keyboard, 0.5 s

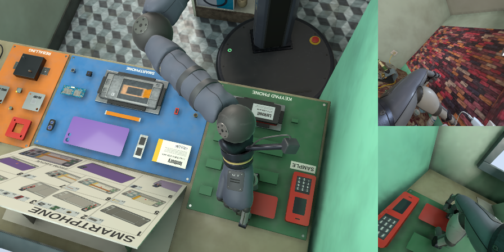R 41 795 117, 23 97 -7, -28 0 -96, 31, tips 16 16 107, 16 79 107, 6 44 74, -10 40 66, -22 39 59. L 522 519 314, -40 -5 -91, -86 36 36, 96, tips 15 12 123, 21 -106 124, 4 -106 125, -13 -107 122, -28 -104 102. Camera 804, -12 93 36, 99 13 0

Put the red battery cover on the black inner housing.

R> f5 s1 x5 thumb 0 3 -1 index 0 -5 0
